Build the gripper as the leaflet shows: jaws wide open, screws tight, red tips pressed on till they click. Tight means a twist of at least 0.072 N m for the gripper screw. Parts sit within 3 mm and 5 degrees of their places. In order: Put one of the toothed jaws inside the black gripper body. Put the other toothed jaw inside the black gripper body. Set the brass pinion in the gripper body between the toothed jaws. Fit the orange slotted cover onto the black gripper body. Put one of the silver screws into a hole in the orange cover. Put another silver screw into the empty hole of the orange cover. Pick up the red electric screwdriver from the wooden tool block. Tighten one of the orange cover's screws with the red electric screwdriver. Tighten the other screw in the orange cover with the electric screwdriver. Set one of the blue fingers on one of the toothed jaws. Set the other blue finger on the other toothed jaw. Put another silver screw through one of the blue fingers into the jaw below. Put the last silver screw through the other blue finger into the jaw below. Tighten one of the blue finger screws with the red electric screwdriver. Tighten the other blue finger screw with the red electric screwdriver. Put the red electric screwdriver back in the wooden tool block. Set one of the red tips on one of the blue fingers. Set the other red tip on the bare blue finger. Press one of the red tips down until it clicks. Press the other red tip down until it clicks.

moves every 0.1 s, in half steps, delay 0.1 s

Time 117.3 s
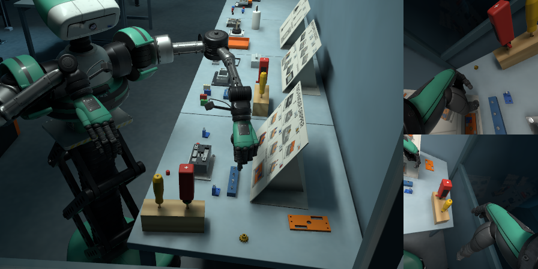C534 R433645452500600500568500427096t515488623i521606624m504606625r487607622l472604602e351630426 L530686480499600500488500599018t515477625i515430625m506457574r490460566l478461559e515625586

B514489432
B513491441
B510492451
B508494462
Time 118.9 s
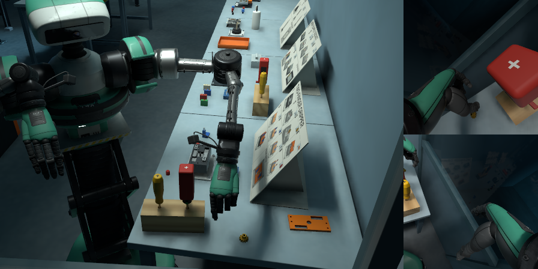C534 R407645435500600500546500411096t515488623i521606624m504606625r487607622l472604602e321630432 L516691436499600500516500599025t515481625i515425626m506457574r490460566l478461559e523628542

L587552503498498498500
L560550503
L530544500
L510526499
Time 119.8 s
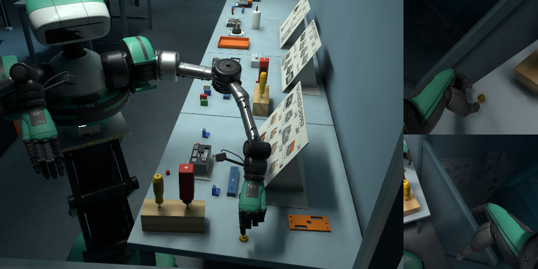C534 R407645435500600500546500411096t515488623i521606624m504606625r487607622l472604602e321630432 L534705437500600500515500599026t515481625i515425626m506457574r490460566l478461559e522634539

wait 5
L502514500e499498494
L506530499
L504544499
L502548500
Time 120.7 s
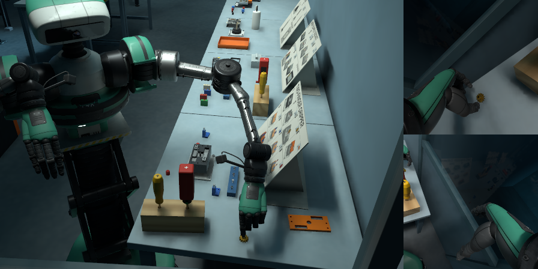C534 R407645435500600500546500411096t515488623i521606624m504606625r487607622l472604602e321629432 L534707437500600500515500599026t515481625i515425626m506457574r490460566l478461559e522634538

L502544500
L502536500
L500526500
L500514500
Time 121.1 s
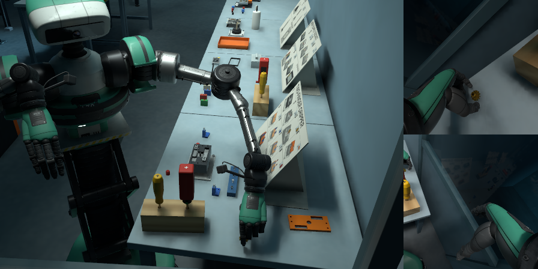C534 R407645435500600500546500411096t515488623i521606624m504606625r487607622l472604602e321629432 L535716437500600500515500599026t515481625i515425626m506457574r490460566l478461559e521638536

L498508502
hold
hold
L500508502
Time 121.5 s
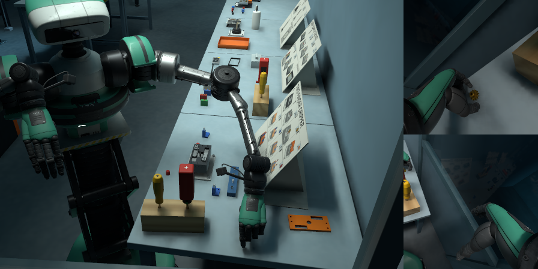C534 R407645435500600500546500411096t515488623i521606624m504606625r487607622l472604602e321629432 L535717437500600500515500599026t514482625i515425626m506457574r490460566l478461559e521639535

Lt501499499
Li499500499
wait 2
L500494502t501498500i500502500
L500484502t500496501i500504501
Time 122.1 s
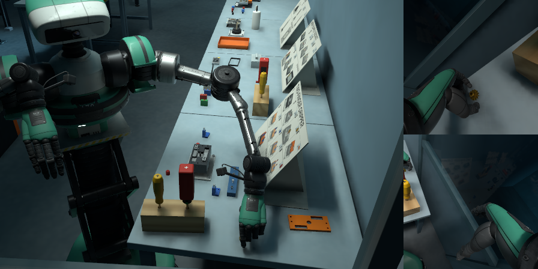C534 R407645435500600500546500411096t515488623i521606624m504606625r487607622l472604602e321629432 L535718437500600500515500599026t515482624i515425625m506457574r490460566l478461559e521639536

L500484502
L500492502t499496500i500505500
Lt500496500i500507500
Lt500496500i500507500
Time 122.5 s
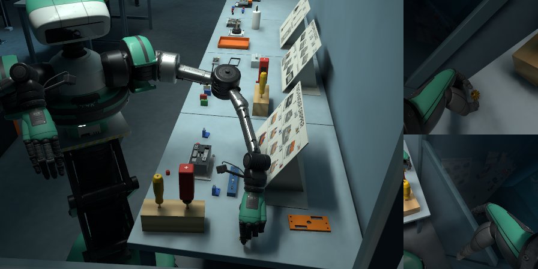C534 R407645435500600500546500411096t515488623i521606624m504606625r487607622l472604602e321629432 L535716437500600500515500599019t515477624i515429626m506457574r490460566l478461559e521638537

Lt500496500i500506500
Lt500496500i501507499
Lt500496500i501507500
Lt500496500i501506500
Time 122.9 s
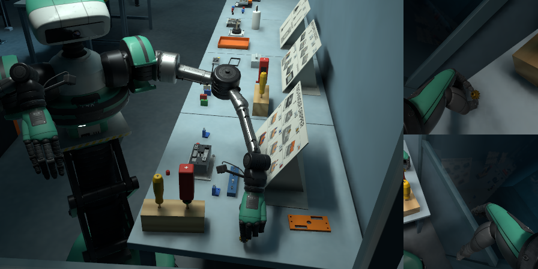C534 R407645435500600500546500411096t515488623i521606624m504606625r487607622l472604602e321629432 L535716437500600500515500599010t515473624i516438625m506457574r490460566l478461559e521638537

Lt500496500i500505500
Lt500496500i501506500
Lt500495500i501506500
Lt500498500i500503499
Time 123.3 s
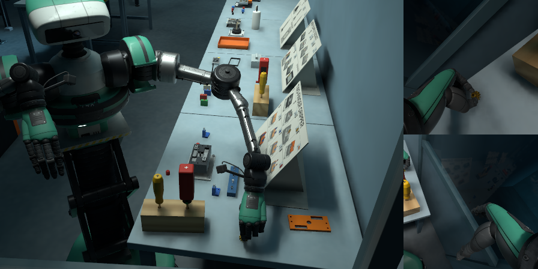C534 R407645435500600500546500411096t515488623i521606624m504606625r487607622l472604602e321629432 L535715437500600500515500599004t515469625i516443626m506457574r490460566l478461559e521638537

Lt501494498i501507497m500500498r500499499l501500499
L500500500t501489496i502510495m500500497r500500497l501499497
Li502510496m500500497
Lt501488497i502511497m500500497r500500497
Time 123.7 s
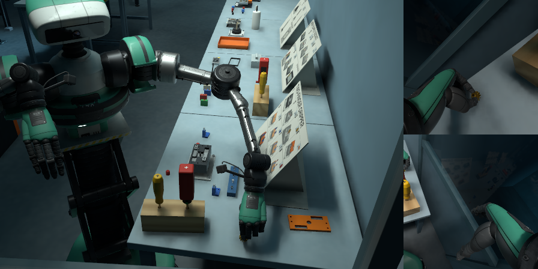C534 R407645435500600500546500411096t515488623i521606624m504606625r487607622l472604602e321629432 L535716437500600500515500599003t515468624i517444625m506457572r490460564l479461558e521638537

Lt501489497m500500497r500500497l500500498
Li501511496m500500497l500500498
Lm500500497r500500498l501501499
hold
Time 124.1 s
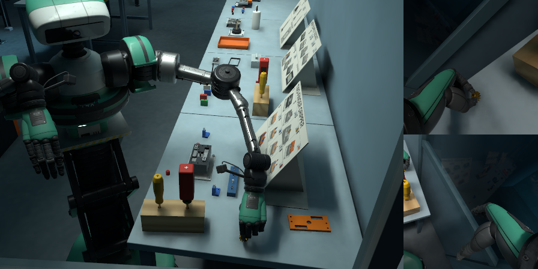C534 R407645435500600500546500411096t515488623i521606624m504606625r487607622l472604602e321629432 L535715437500600500515500599002t514468624i517444626m506457569r491460561l479460555e521638536

Lm500500499l501501499
hold
hold
Ll501501500
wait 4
L500484500
L499466504500502500500
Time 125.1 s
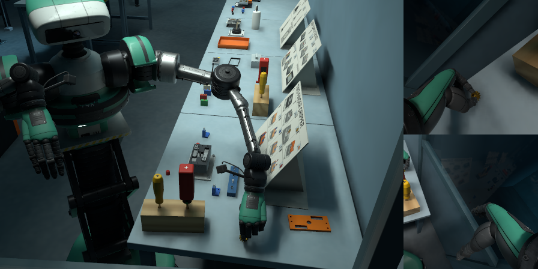C534 R407645435500600500546500411096t515488623i521606624m504606625r487607622l472604602e321629432 L535716437500600500515500599002t514468624i516444626m506457567r491460560l480462554e521638536

L494446515500506500500
L485438532500512500500e508470540
L478430553500520500500
L471430571500526500500
